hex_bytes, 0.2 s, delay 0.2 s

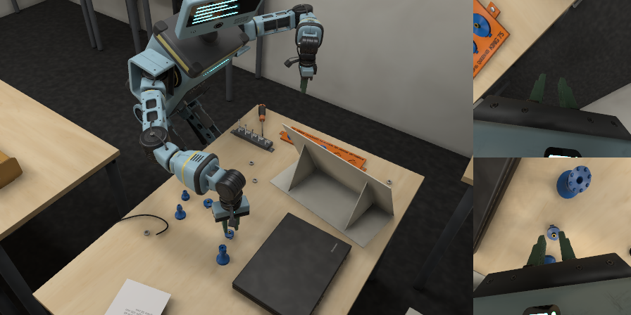R -15 1106 830, -1 100 0, -95 -1 -30, 26. L 299 1033 1539, -1 100 0, -1 0 100, 26. Base. Camera 1898, 0 69 73, 100 0 0

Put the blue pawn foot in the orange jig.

7D28048A7800800800C28800800800800800800C46800800800
